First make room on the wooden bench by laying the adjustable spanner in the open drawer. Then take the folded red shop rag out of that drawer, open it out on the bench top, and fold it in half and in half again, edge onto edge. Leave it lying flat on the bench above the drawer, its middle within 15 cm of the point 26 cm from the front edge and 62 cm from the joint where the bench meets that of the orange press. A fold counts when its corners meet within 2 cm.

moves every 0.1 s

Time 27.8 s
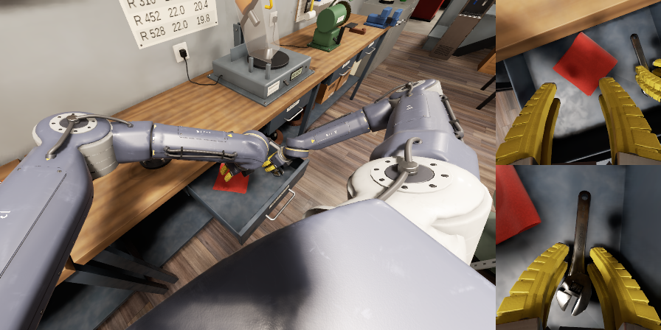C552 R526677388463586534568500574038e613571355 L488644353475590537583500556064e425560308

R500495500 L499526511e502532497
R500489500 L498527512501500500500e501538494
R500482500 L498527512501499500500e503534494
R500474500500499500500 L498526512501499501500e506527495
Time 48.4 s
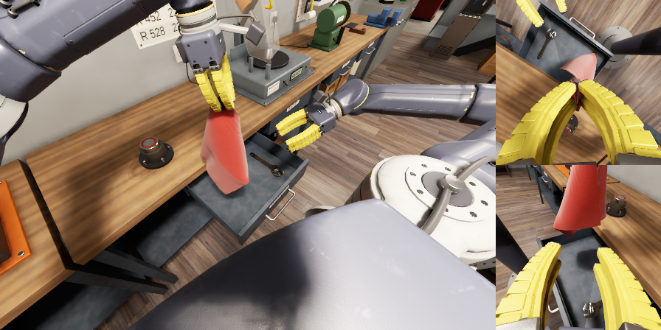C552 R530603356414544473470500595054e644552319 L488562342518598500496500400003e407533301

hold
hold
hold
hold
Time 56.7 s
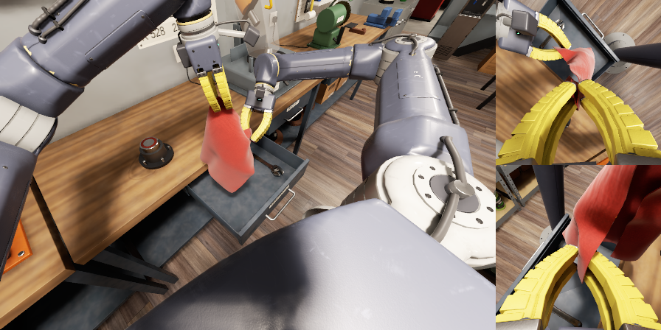C552 R503607360473568432406496534000e597551368 L485566348517599503521500402003e409543303

R508489527515510498500e518486490 L496507510501465500500
R509488527516510498500 L496506510501465500500
R508487527516510498500 L495506510500465499500
R506487527516510499500 L495507511500465499500
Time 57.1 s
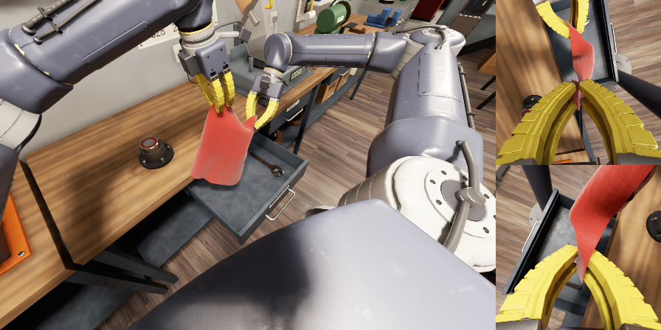C552 R507602370467580451411490545000e604546363 L484569351514598511562500421003e407539302

R506487527516510499500 L495507510501465500500
R506485526516510498500 L496506510501465500500
R505484526515510498500 L495506510502465500500
R504483526515509498500 L495507510502465500500
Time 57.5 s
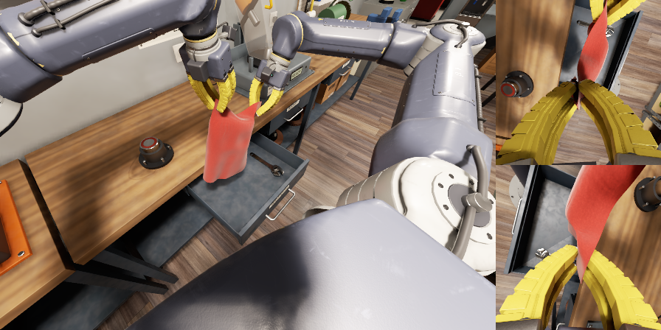C552 R509595383463590478419480555000e609543360 L482572356505598518595501468003e407531301

R504482525515509498500 L496507510503465501500
R503481524515509498500 L495506510503464501500e510481500
R502480524515510499500 L495506509503464500500
R501480524515510499500 L495507510502465500500
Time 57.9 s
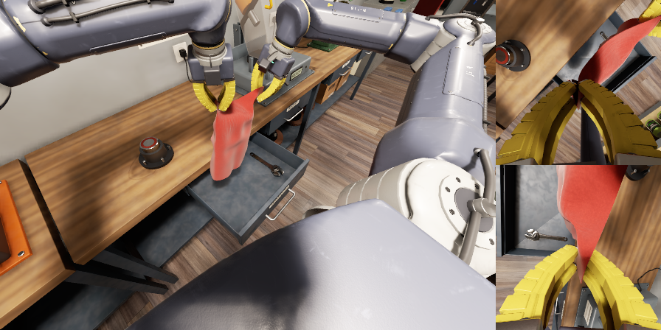C552 R511587393464593503426469560000e611541358 L480575360494597522598502520003e410523300

R501480523515509498500 L495507510502465500500
R501482520513508498500 L496506510503465500500
R500484517512507499500 L495506509503466500500
R501489513509506499500 L497505507502473500500
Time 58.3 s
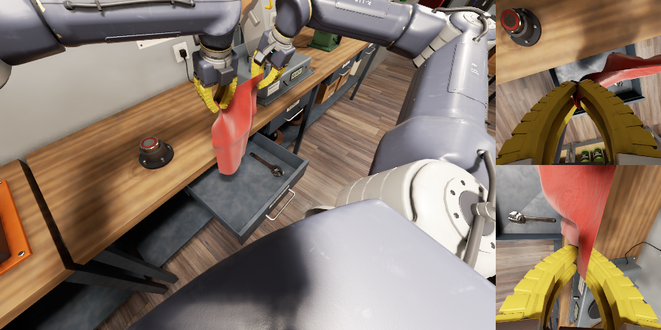C552 R511580401467592522432461561000e611538358 L478578364485597520580500560003e418515301

R501492509506504499500 L497503505501481500500
R500496505 L498502502501490500500
R500499502501501500500
L500500500
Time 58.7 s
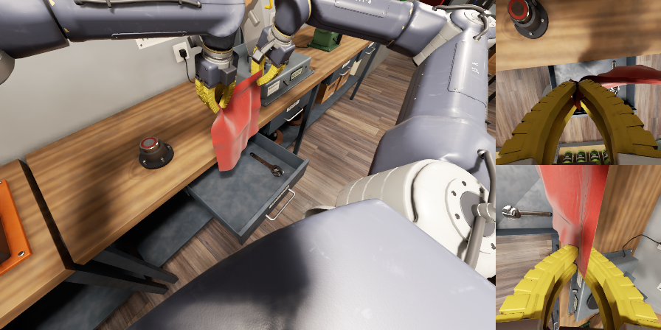C552 R511578403469591529434458562000e610538358 L477579365481597518568499573003e421513301

L500500501500500500500
R500500499 L500500500
hold
hold
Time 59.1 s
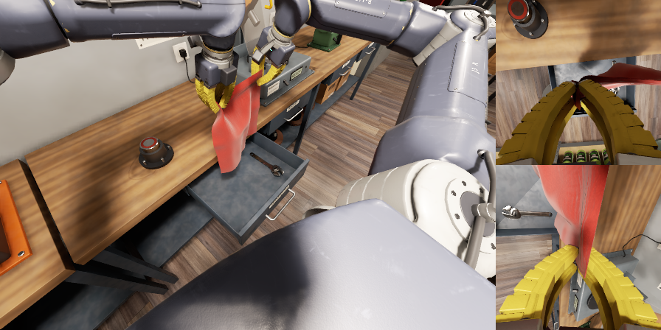C552 R511578403469591529434458562000e610538358 L477579365481597518568499573003e422513301

hold
hold
hold
hold
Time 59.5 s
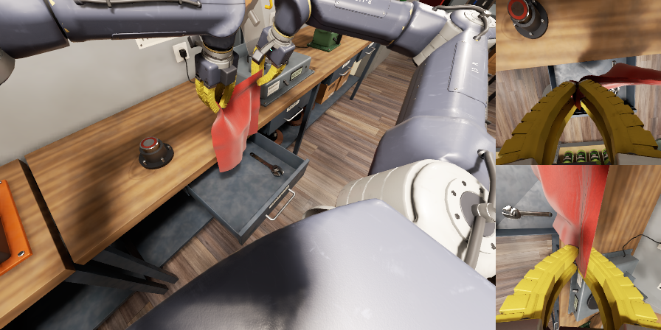C552 R511578403469591529434458562000e610538358 L477579365481597518568499573003e422513301

hold
hold
hold
hold
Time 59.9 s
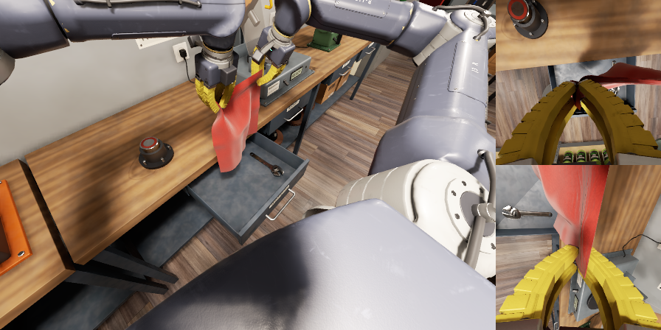C552 R511578403469591528434458562000e610538358 L477579365481597518568499573003e422513301

R499513501501500501500 L499515501
R498527502 L498531502499499501500
R497541503501499502500e503510499 L496546504
R495546504502499502500 L494552506
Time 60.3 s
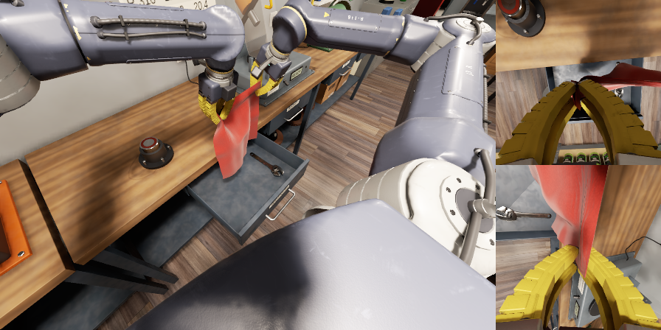C552 R510591404467590530434456561000e611541358 L476593367480597517567501574003e421520303

R492547506502500502500 L489552509501501501500
R488546510502500502500 L486548513502502502500
R485541513 L481542516504503503500
R483536515 L479537518505504503500
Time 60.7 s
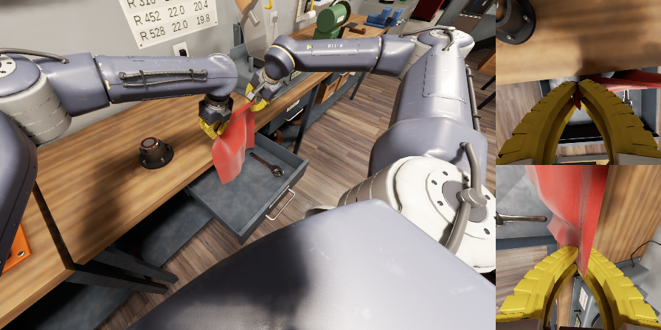C552 R505609408466588531435453560000e607546361 L470612372478595521570501572003e419536306

R481533517 L476535521505504503500
R480532519500500500500 L475534522505504504500
R478530520 L473531524505504504500
R477528521e469506515 L471527525505504504500
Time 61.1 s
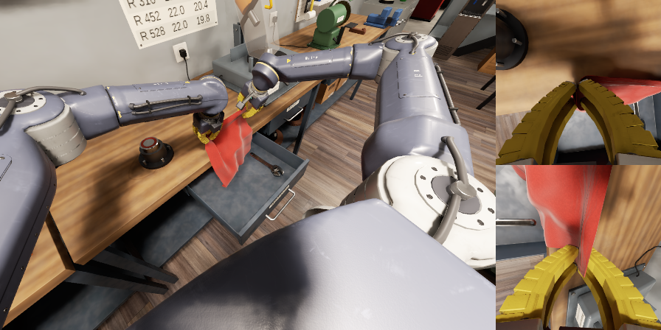C552 R496623417466589531434454560000e596550368 L459626382475593528574500567003e416549306

R475525522 L469523527505504504500
R474521524 L468520529506504504500
R472518525500500500500 L466517530506504504500
R471515526 L465514530505504504500
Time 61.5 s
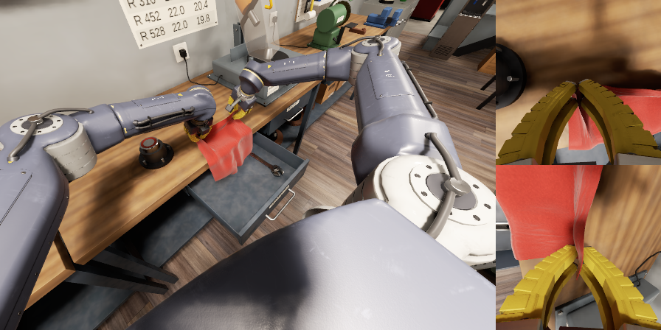C552 R485632427466589531434454560000e582553374 L446634394471589535578500563003e415559305

R470513527 L466511530505504504500e502514499
R470512527 L467509530505503504500e504512500
R471510526 L470507529505503503500e506511500
R473508524 L472504527505503503500
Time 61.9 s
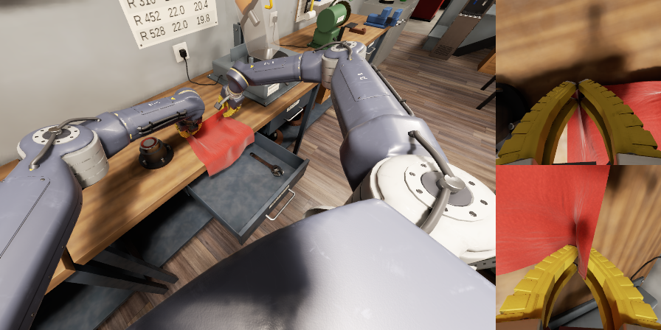C552 R473636438466589530434454560000e566557378 L433639406469586542580500559003e417565305

R474506523500501500500 L473501525505503503500
R476505521 L474500524504503503500
R479503519 L476500523504503503500
R484502515 L481499520504503502500
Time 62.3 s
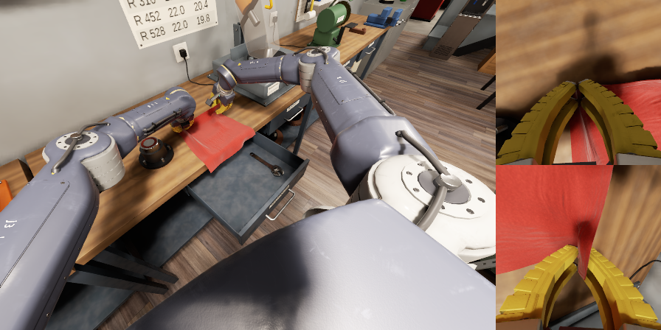C552 R463638447466589530434455561000e551561380 L423640415468582547583501556003e422570306

R491501509 L489499512
L496498505
L500499501
hold
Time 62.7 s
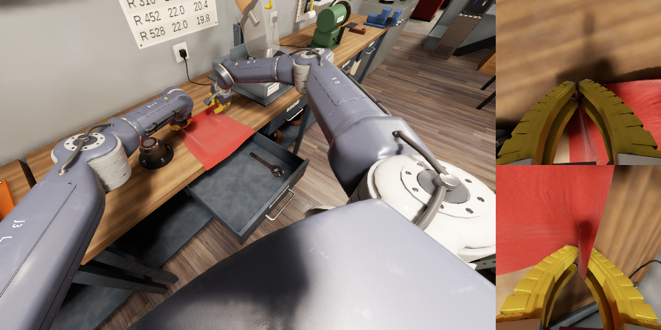C552 R462639448466589531435455561000e547561380 L421639418468581549583500555003e425571306

hold
hold
R500500500
hold
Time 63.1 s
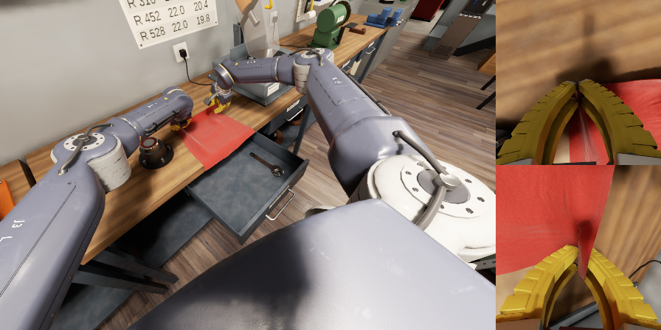C552 R462639448466589531435454560000e547561380 L421639418468581549583500555003e425571306

hold
hold
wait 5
R498500501 L497500502501500501500
R497500503 L494499505502500502500
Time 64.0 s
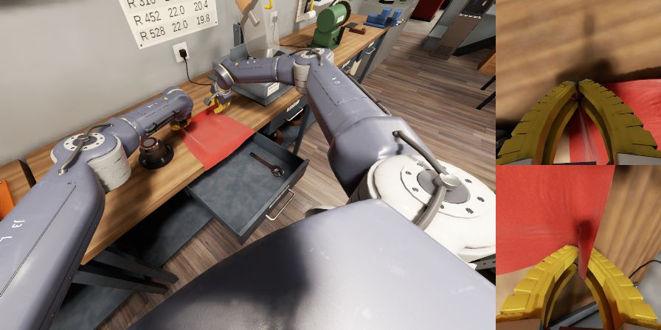C552 R462639448466589531435454560000e547562380 L421639418467581549583500555003e425571306

R496500503 L493500506503500502500
R497500503500500499533 L494500505503500502540
R498498502 L496501502502500502540
R499496501 L497502500501500501540
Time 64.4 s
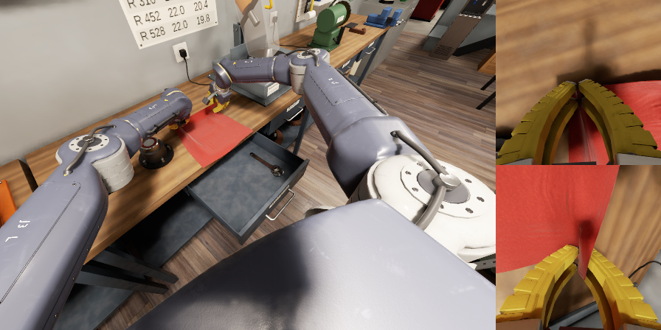C552 R460639449467589531434455560000e545562380 L419639420465578552583500555003e426572306

R500495500 L497502497500500500540
R500495500 L496501495500500500540
R500495500 L495500494500500500535
R500495500 L494499494
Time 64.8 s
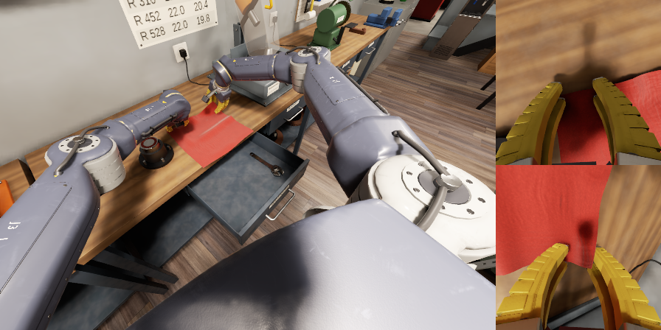C552 R460636450467589531434455560035e545560380 L417640418465578552583501555053e421571305

R501493499 L493497494
R502490498500500501512 L494493493501499499484
R504482496501499502500 L500483492504494497500e480482496
R507475494502499502500 L507472491507489494500
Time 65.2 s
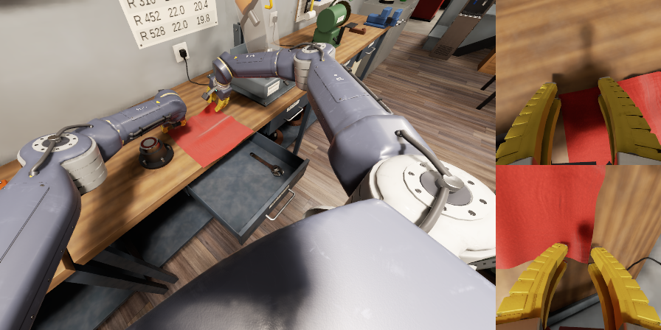C552 R461632448466589531434454560036e548558380 L415636415465577553581498558062e413567304

R511466490503499504500 L514462487511483490500
R515462486504498505500 L519460481513478487500
R523470480505498506500 L526472474515476486500e480490492
R530485474505498506500 L532487469515476486500e486504493
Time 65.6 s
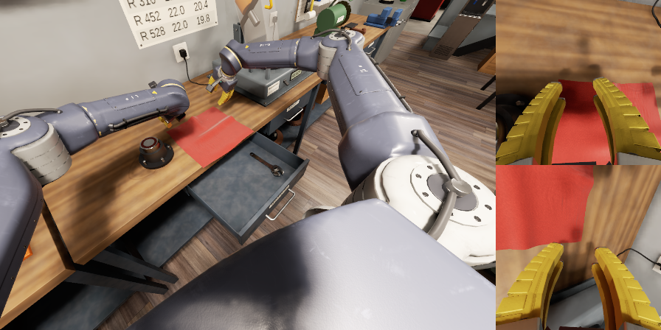C552 R467618443460584536436446555047e564551379 L423621407461573556560473576047e404558301

R534500471504498506500 L535501464515476487500
R535510470504498505500 L537507462514477487500
R536515469503498505500 L538512461514477487500
R535516469503497505500 L537513461514477488500
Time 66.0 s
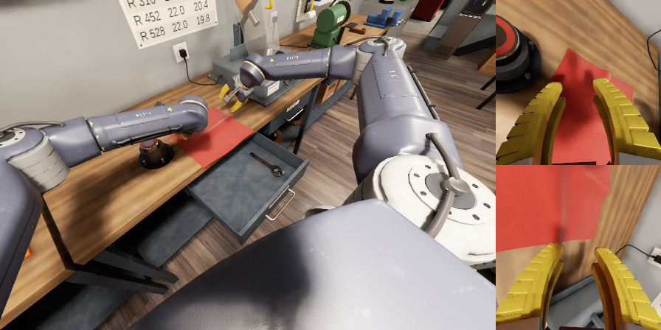C552 R482620430452578540440438550047e587554372 L437623392456569558525447581047e402563300

R536515469504498505500 L538514461514477488500
R536516469504498505500 L538513461514478488500e518517505
R535516469504498506500 L538513460513478488500
R535516470503498506500 L538512460513477488500
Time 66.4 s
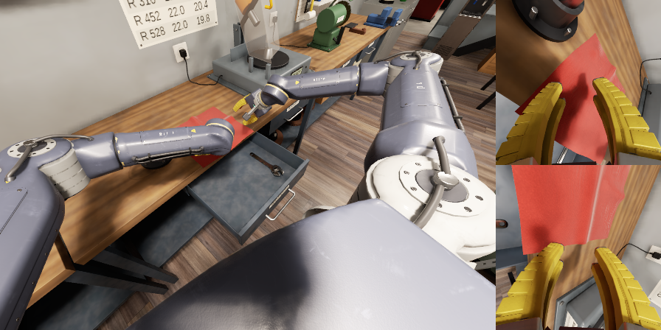C552 R497626417446572543443430544047e606558362 L453628375450565557490430571047e408570301

R534515470503498505500 L538513461513477488500
R533514471504498504500 L537512463513478488500
R527512476503498504500 L531510469511482490500
R519509483502499503500 L522507477508487493500
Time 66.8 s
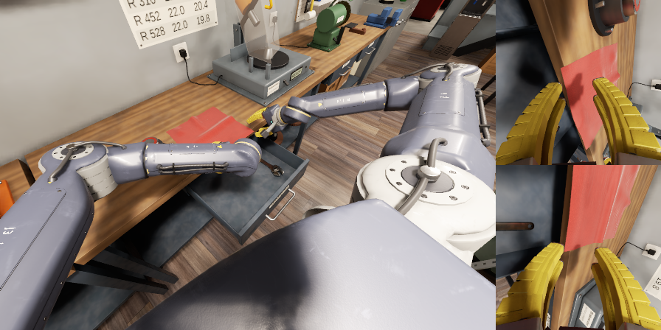C552 R510632405440566545447425539047e620559351 L467632360445564554459423549047e419574304

R509505492 L512505487504492496500
R503501497
hold
hold
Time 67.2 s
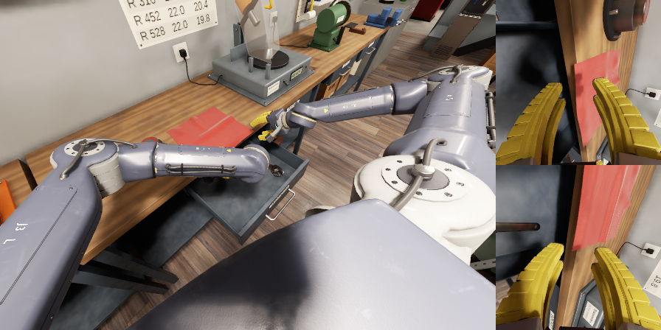C552 R513633402439565546448424538047e622559348 L470634356443564552453423543047e422574305

R493506502 L494505503499500500500
R487513504500500501500 L488511506
R482516506e483508515 L484515508
R484516506 L486515508
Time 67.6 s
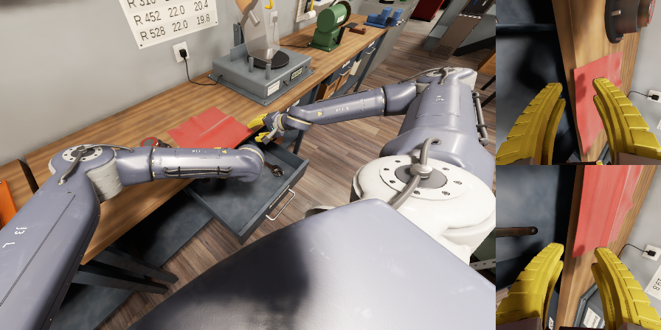C552 R508638404438564546448423538047e618562352 L466637358443564552453423544047e420577304

R485513507 L488513508
R487513507499500500500 L489512508
R489510507e490511506 L491510507
R492509506500500500460 L492508507500500500460
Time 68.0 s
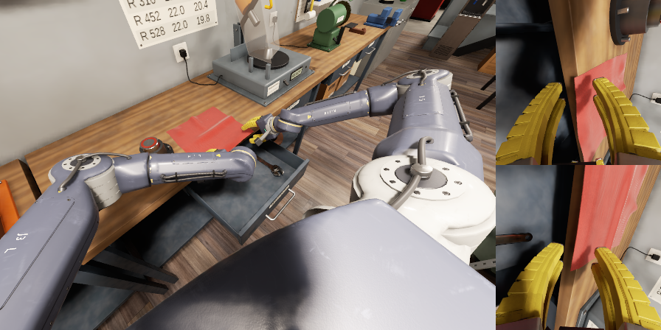C552 R502643407438564545449423538047e612566356 L461643362443564552453423544047e417582302

R496505503500500500460 L495504504500500499460
R498499502500500500460 L498500501500500499460
R500497500e502503498 L500498500
R500497500500500500460e503504497 L500498500500500500460
